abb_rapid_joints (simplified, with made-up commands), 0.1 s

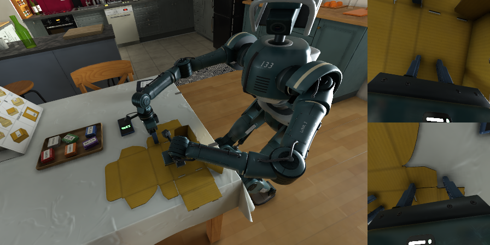R joints 84 7 -87 44 89 -86 31, 602 -69 776, -3 8 -100, 10 -99 -8, 69. L joints 73 35 -74 77 97 -74 -53, 544 109 778, 0 -48 -88, -100 2 -1, 40. Torso joints 253. Base. Camera 625 580 1392, -21 -73 -66, -93 35 -9
T_ROB_R: MoveAbsJ [84.0,7.3,-86.6,44.0,88.8,-86.5,30.5], v10, fine, tool0;
T_ROB_R: g_MoveTo 69.1;
T_ROB_L: MoveAbsJ [72.5,34.6,-74.5,77.3,97.4,-73.9,-53.5], v10, fine, tool0;
T_ROB_L: g_MoveTo 39.6;
Set_torso [253.4];
Set_base [0.0,0.0,0.0];

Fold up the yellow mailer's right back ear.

T_ROB_R: MoveAbsJ [83.8,6.9,-86.6,43.1,88.8,-86.4,30.1], v40, fine, tool0;
T_ROB_L: MoveAbsJ [71.4,34.2,-75.4,76.9,96.5,-73.1,-53.9], v150, fine, tool0;
T_ROB_L: g_MoveTo 40.4;
Set_torso [252.4];
Set_base [-0.1,-0.2,0.0];
